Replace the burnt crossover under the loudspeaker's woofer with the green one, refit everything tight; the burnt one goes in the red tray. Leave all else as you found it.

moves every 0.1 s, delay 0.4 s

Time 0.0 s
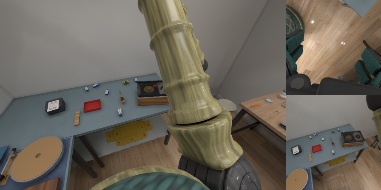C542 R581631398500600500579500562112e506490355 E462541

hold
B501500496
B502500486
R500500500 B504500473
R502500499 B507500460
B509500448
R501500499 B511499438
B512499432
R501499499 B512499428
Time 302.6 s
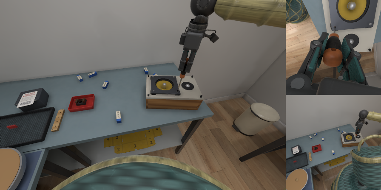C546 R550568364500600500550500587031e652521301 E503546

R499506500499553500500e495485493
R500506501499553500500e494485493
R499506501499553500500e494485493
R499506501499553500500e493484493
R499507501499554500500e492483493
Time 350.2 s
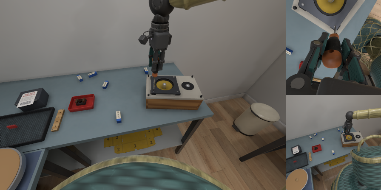C546 R515568365499600501523501403030e615482302 E503546

R499499499500448500500e513525516
R500500499500448501500
R501501499499448501500e511525515
R500500499500447500500e509525515
R499500499500447500500
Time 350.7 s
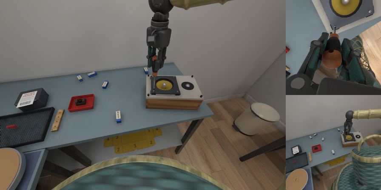C546 R515567365499600500586501448030e621494310 E503546

R500500499500447500500e507522513
R501500499500448500500
R502501500500448500500e506522512
R500500500500448500500
R500500500499447500500e503522512
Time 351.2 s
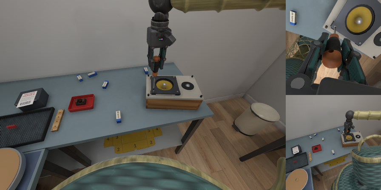C546 R515567365500600499594501534030e625504316 E503546

R500500500499447500500
R501500501500447501500e503521510
R500499501500448501500
R500500501500448500500e501519510
R500500501500447500500
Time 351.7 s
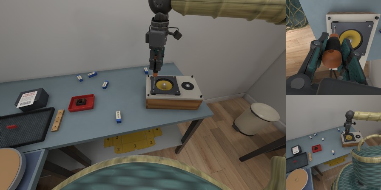C546 R516567365501600499523501597030e628516322 E503546

R500501501500447500500e501519509
R500500500500448500500e501520509
R499500500500447501500
R498500501500447500500e499519509
R498500501500451500500
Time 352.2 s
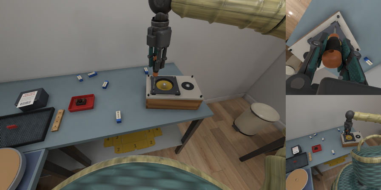C546 R516567365501600500432501573030e629526327 E503546

R499504501500470500500
R500507500500489500500e502498498
R500505499e502495497
hold
hold
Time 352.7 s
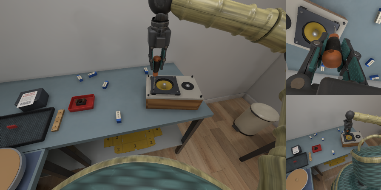C546 R516567366501600501401501485030e629536332 E503546

hold
R500503499499522500500
R500503499499544500500e501487494
R500503499499553500500e500486493
R500503499499554500500e500485493
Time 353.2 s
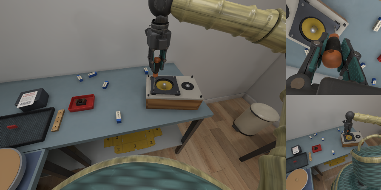C546 R516569366501600501403501475030e629535331 E503546

R500503499499554500500
R499503499500554499500e499482492
R499503499500554499500
R499503499499554499500e498484492
R500503499499554500500
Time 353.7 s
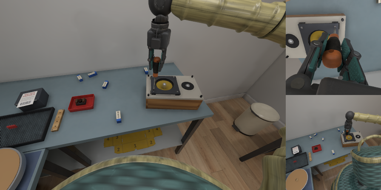C546 R516568365501600501410501544030e629529328 E503546

R500503499500553500500e498482491
R499503499499553499500e497482492
R499503500499554499500
R499503500499554499500e494480490
R499503500499554499500
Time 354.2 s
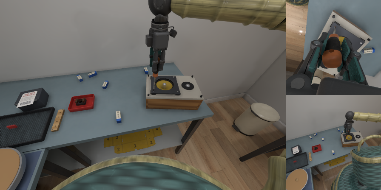C546 R516568365500600500498500600030e629516322 E503546

R499503500499553499500e493480490
R499503500499554499500
R499503500499554499500e492479488
R499503500499553500500
R499503500499553500500e490477487
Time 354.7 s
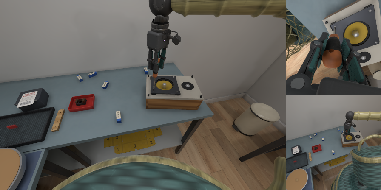C546 R516569365499600500582501557030e626505316 E503546

R499503500499554499500e488477487
R499503500499554499500
R500503501499553500500e484475484
R500503501499553499500e483475485
R501502501499550499500
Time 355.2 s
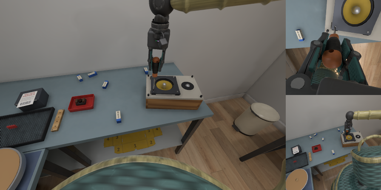C546 R515569365499600500596501472030e622495310 E503546

R500499500499532499500e486483489
R500495500500509499500
R500495500500481499500e507509507
R500497499499459500500e515521516
R499500499499449500500e518526519
